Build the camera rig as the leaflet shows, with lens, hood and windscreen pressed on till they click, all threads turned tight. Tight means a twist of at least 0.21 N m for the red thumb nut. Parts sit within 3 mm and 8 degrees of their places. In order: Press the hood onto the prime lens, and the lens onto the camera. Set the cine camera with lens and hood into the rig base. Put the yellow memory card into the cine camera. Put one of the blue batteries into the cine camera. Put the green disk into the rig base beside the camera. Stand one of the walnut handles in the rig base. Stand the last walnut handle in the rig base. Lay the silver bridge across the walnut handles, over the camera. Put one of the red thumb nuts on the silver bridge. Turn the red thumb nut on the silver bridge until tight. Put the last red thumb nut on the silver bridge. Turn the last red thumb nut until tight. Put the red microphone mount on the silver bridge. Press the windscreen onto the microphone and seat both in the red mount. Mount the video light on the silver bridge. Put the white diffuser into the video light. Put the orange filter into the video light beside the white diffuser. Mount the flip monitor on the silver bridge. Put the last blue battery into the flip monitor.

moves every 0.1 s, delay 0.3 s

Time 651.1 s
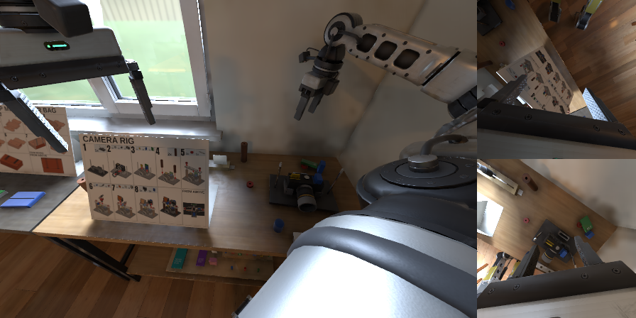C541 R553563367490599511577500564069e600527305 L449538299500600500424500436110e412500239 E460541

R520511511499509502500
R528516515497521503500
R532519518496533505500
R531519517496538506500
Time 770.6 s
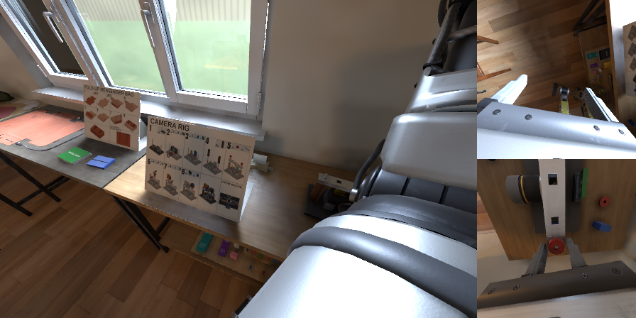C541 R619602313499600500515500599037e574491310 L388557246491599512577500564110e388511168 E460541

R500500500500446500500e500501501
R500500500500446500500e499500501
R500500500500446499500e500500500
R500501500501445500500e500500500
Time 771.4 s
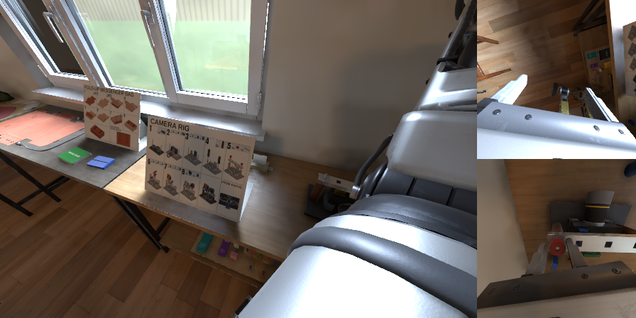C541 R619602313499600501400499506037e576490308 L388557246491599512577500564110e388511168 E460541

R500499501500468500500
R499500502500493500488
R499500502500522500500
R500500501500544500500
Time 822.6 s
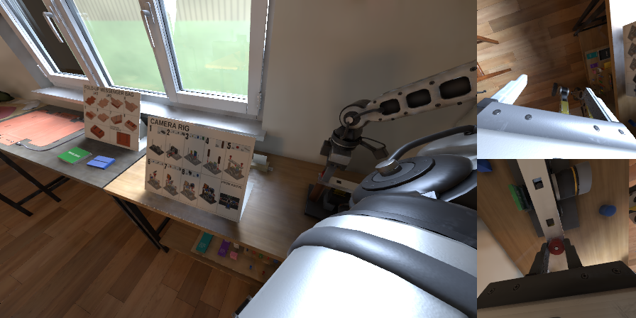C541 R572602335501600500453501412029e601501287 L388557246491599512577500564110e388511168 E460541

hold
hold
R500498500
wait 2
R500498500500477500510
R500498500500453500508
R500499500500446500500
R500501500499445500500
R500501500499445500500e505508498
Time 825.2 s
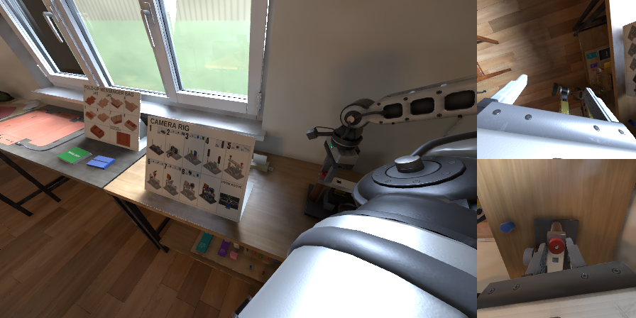C541 R572601335500600501506499600037e606509283 L388557246491599512577500564110e388511168 E460541

R500500500499445500500
R500500500499445500500
R500500500500445500500
R500500500500445500500e502506499
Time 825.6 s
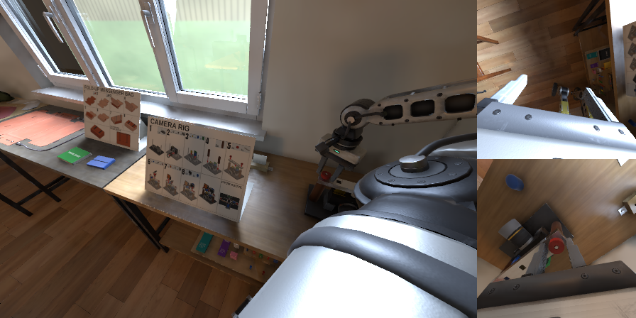C541 R572602335501600501438500578037e607511283 L388557246491599512577500564110e388511168 E460541

R500500500500449499500
R500501500500469499500
R500501500500493500488
R500500500500522500500
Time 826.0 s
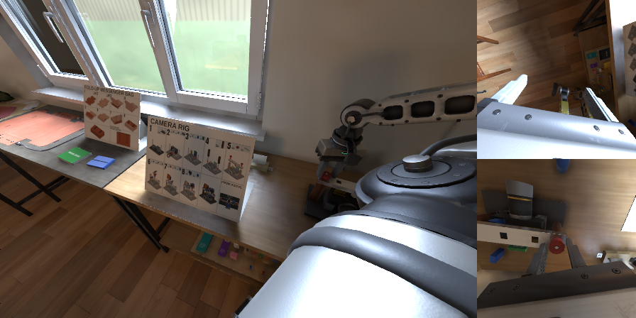C541 R572602335500600501400500496037e608512282 L388557246491599512577500564110e388511168 E460541

R501500500500544500500
R500500500500553500500
R501500501500555500500e500499500
R501500501501555500500
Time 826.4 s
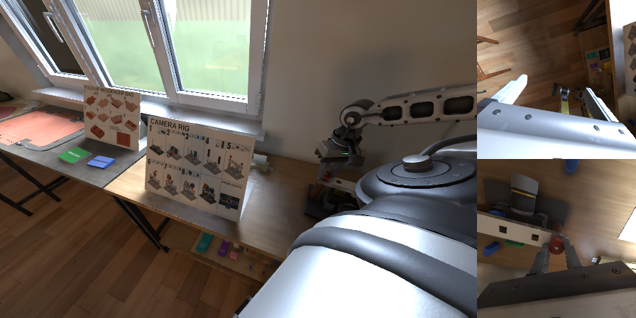C541 R572602335501600500400501502028e608512283 L388557246491599512577500564110e388511168 E460541

R501500500501555500500
R501500500500555500500
R501500500500555500500e500499500
R501500500501555500500
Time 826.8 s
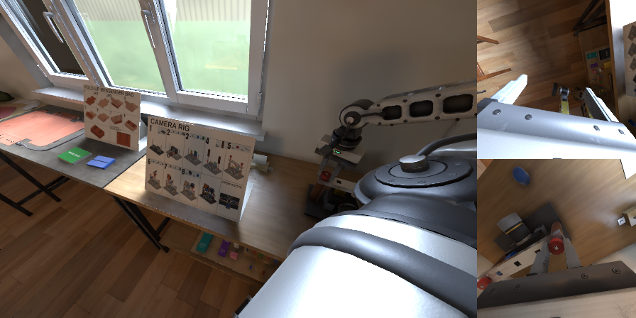C541 R572602335501600500434500575027e607511283 L388557246491599512577500564110e388511169 E460541

R501500500501555500500
R501500500500555500500
R501500500500555500500
R501499500501555500500e499498500
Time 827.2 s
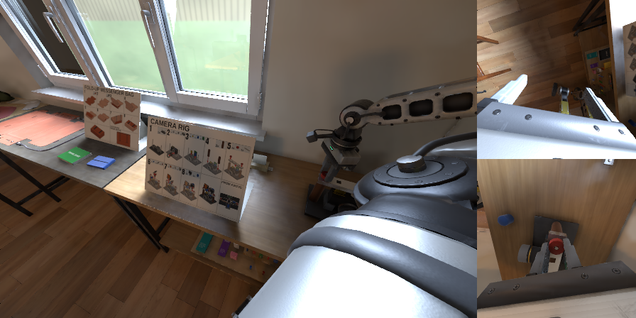C541 R572602335500600500512499599027e607510284 L388557246491599512577500564110e388511168 E460541

R501499500501554500500
R501499500500554500500
R501499500500555500500
R501499500501555500500
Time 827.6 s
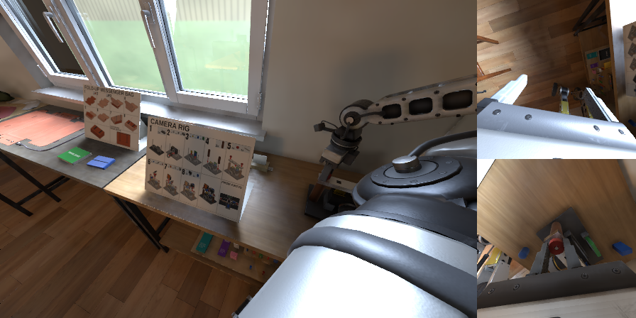C541 R572602335500600500575499566027e606509284 L388557246491599512577500564110e388511168 E460541

R501499500501555500500e498497500
R501499500500555500500
R500499500500555500500
R500499500500555500500
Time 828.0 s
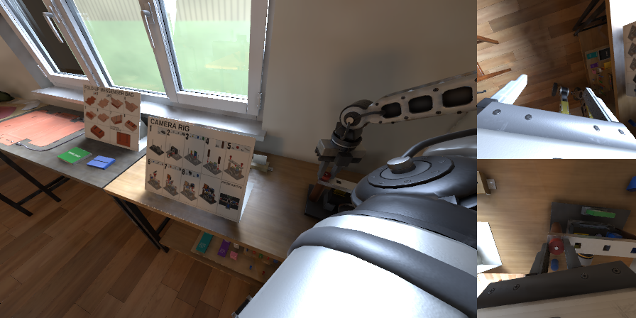C541 R572602335500600501598500479027e605506285 L388557246491599512577500564110e388511168 E460541

R500499500500555500500e498496501
R500499500500555500500
R500499500501555500500
R500499500501555500500
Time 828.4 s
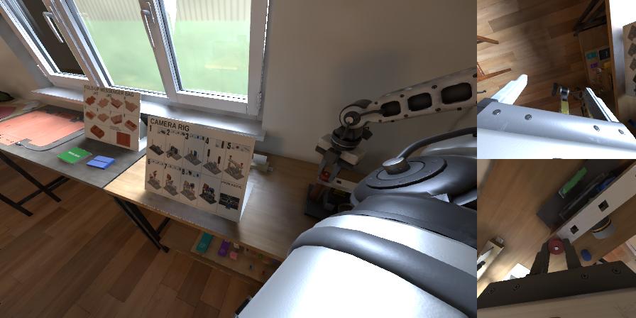C541 R572602335500600500559500419027e603504286 L388557246491599512577500564110e388511168 E460541

R500499500500551500500
R500499500500531500500
R500499500500511500500
hold
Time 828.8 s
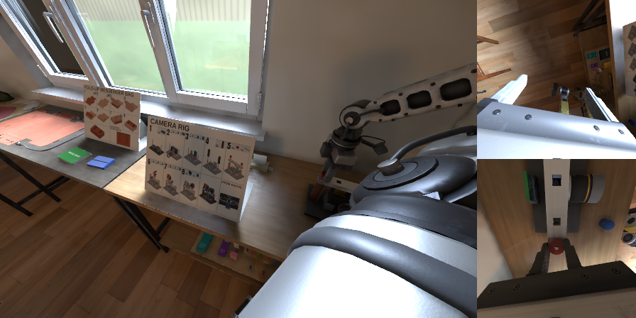C541 R572602335501600500470501405027e602502287 L388557246491599512577500564110e388511168 E460541

hold
R500499500500477500510e505505496
R500499500500455500500
R500500500500448500500
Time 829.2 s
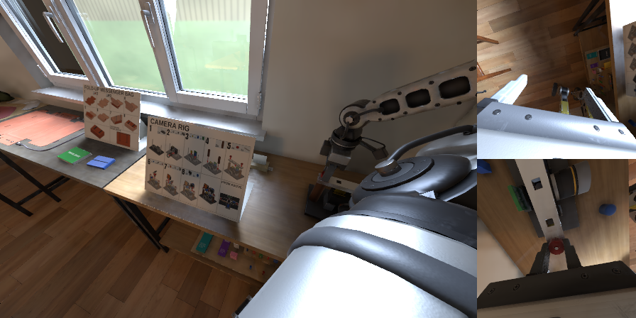C541 R572602335501600500453501412027e601501288 L388557246491599512577500564110e388511168 E460541

R500501500500448500500
R500500500500448500500
R500500500500447499500e504507497
R500500500499447499500
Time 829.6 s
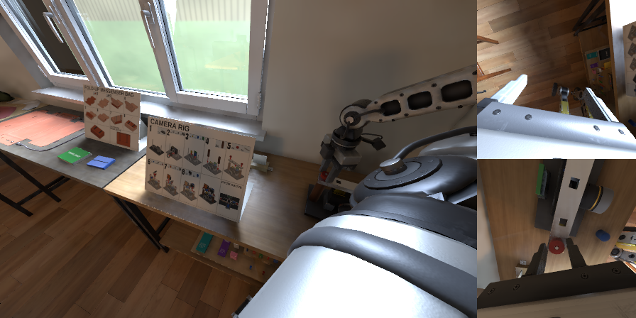C541 R572602335500600501504501400037e602503286 L388557246491599512577500564110e388511168 E460541

R500500499499448500500
R500500500500448500500
R500500500500447500500
R500500500500447500500e504506498
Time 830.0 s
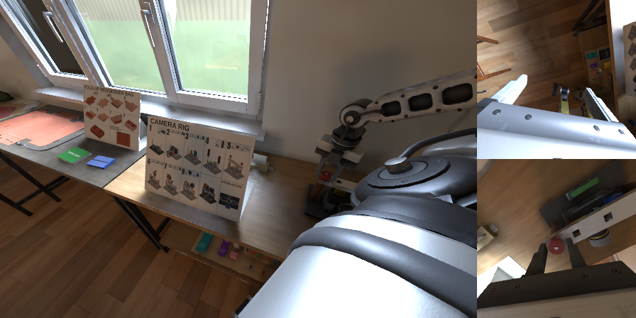C541 R572602335501600500581500441037e604505285 L388557246491599512577500564110e388511168 E460541

R500500500500448500500
R500500500500448500500
R500500500500447499500
R500500500500447499500
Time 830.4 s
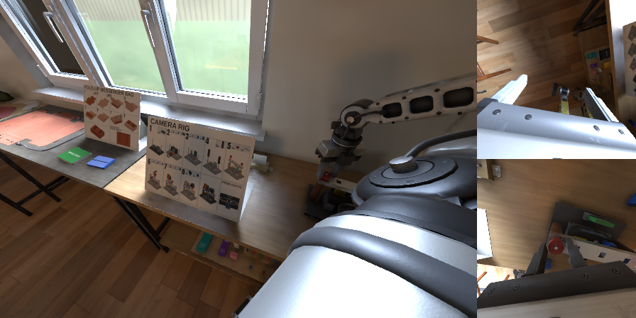C541 R572602335500600501600500507037e605507284 L388557246491599512577500564110e388511168 E460541

R500500500500448500500e503506497
R500500500499448500500
R500500500499448500500
R500500500500447500500
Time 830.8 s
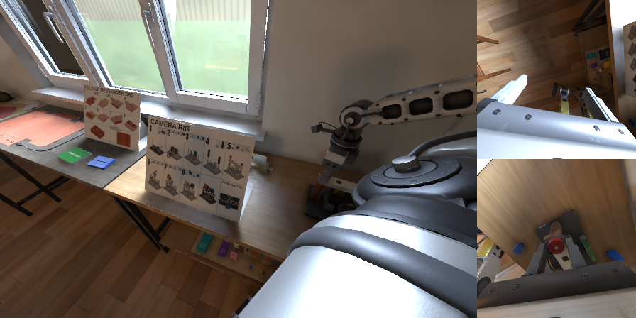C541 R572602335501600501556499583037e606508284 L388557246491599512577500564110e388511168 E460541

R500500500500447500500
R500500500500448500500e502506499
R500500500500448500500
R500500500500447499500
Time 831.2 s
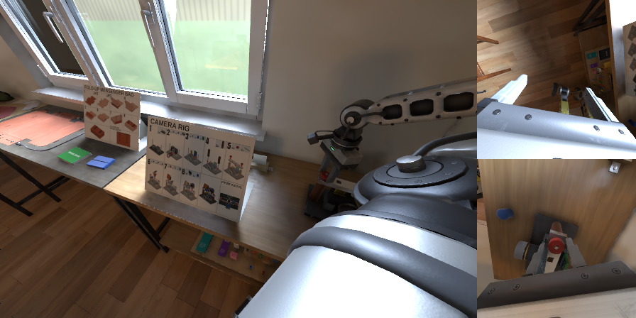C541 R572602335500600501480500598037e607510283 L388557246491599512577500564110e388511168 E460541

R500500500500447499500
R500500500499448500500
R500500500499452500500e502504499
R500500500500470500500
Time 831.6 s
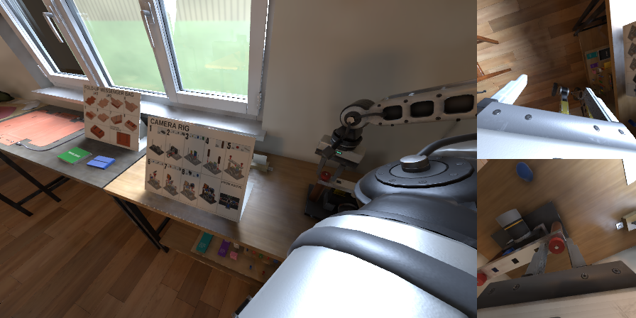C541 R572602335501600501416500554037e607511283 L388557246491599512577500564110e388511168 E460541

R500501500500493500485
R500501500500521500500
R500500500500543500500
R501500500500553500500
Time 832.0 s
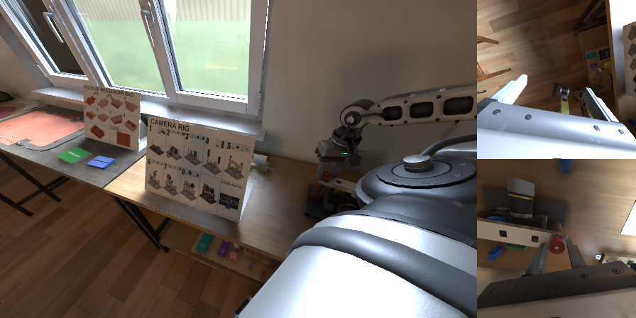C541 R572602335500600500400500502037e608513283 L388557246491599512577500564110e388511168 E460541

R500500500500554500500e500499500
R500500500500554500493
R500500500501554500500
R500500500501554500500
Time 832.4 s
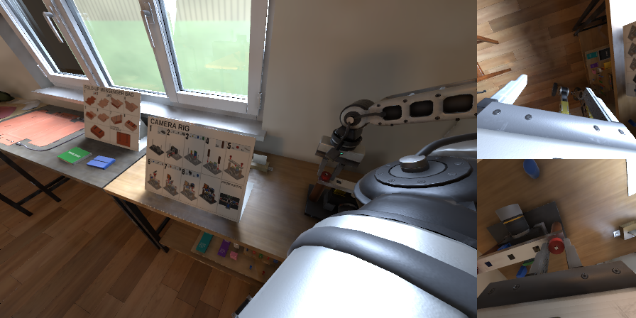C541 R572602335500600500414500552029e607511283 L388557246491599512577500564110e388511168 E460541

R500500500500554500500e499499501
R500500500501554500500
R500500500501554500500
R500500500501554500500
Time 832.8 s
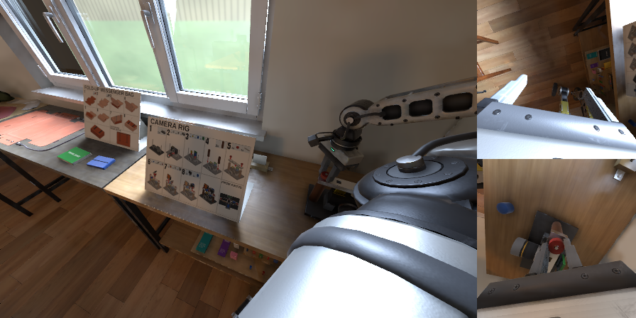C541 R572602335501600500480500598029e607510284 L388557246491599512577500564110e388511168 E460541

R500500500501554500500e499498500
R500500500501554500500
R500500500501554500500
R500500500501554500500
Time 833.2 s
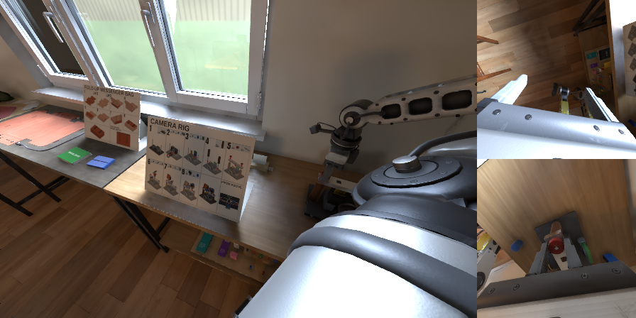C541 R572602335501600500566500575029e606509284 L388557246491599512577500564110e388511168 E460541

R501500500501554500500
R501500500500554500500e499498501
R501500500500555500500
R501500500500555500500
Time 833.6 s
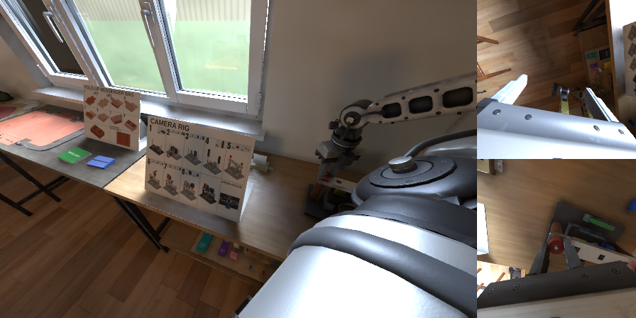C541 R572602335500600500600500503029e605507285 L388557246491599512577500564110e388511168 E460541

R501500500500554500500
R501500500501554500500e498497501
R501500500501554500500
R500500500500555501500
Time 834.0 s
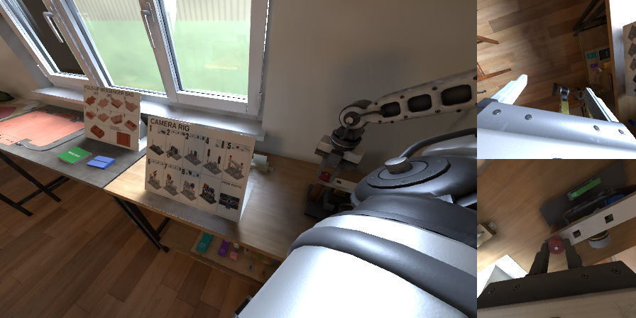C541 R572602335501600500570500429029e604506286 L388557246491599512577500564110e388511168 E460541

R500500500500551501500
R500499500500531500500
R500499500500512500500
hold
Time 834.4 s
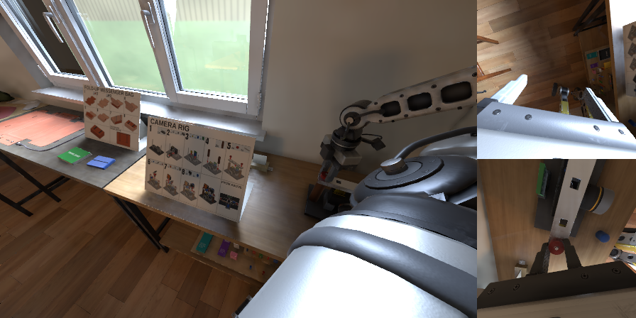C541 R572602335500600500496500400027e603504286 L388557246491599512577500564110e388511168 E460541

hold
R500500500500516500500
R500500500500528500500e499499501
R500500500500521500500
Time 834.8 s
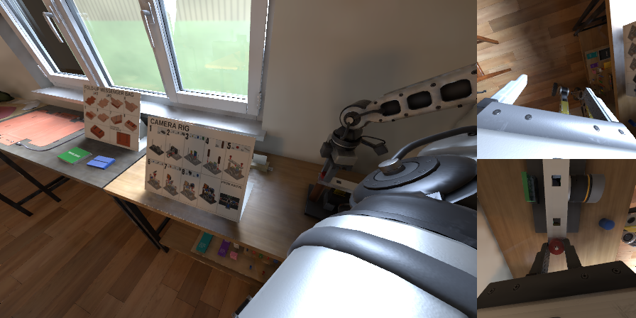C541 R572602335500600500479500402028e602502287 L388557246491599512577500564110e388511168 E460541

hold
R500500500500502500492
hold
hold
